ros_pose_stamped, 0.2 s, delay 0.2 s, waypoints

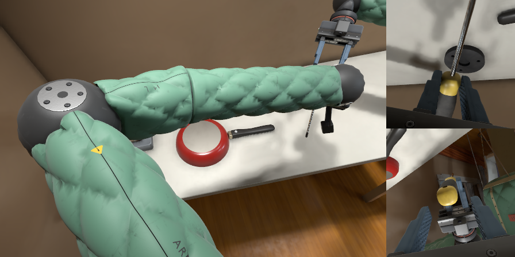R 703 -289 248, -54 69 -49, -79 -61 0, 55. L 634 -202 191, 37 -43 -82, 76 65 0, 25. Base. Camera 371 284 716, 56 -19 -81, -44 -89 -10
right_pose: {position: {x: 0.7025, y: -0.2889, z: 0.2479}, orientation: {x: -0.774, y: 0.381, z: 0.455, w: 0.222}}
right_gripper: {position: 0.0555}
left_pose: {position: {x: 0.6342, y: -0.2021, z: 0.1911}, orientation: {x: 0.398, y: 0.868, z: -0.125, w: 0.269}}
left_gripper: {position: 0.0253}
base: {forward: 0.0000, left: 0.0000, turn_left: 0.000}

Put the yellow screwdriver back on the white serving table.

right_pose: {position: {x: 0.7092, y: -0.2994, z: 0.2550}, orientation: {x: -0.771, y: 0.383, z: 0.458, w: 0.221}}
left_pose: {position: {x: 0.6232, y: -0.2189, z: 0.1645}, orientation: {x: 0.202, y: 0.948, z: -0.050, w: 0.239}}
left_gripper: {position: 0.0003}
base: {forward: 0.0000, left: 0.0000, turn_left: 0.001}
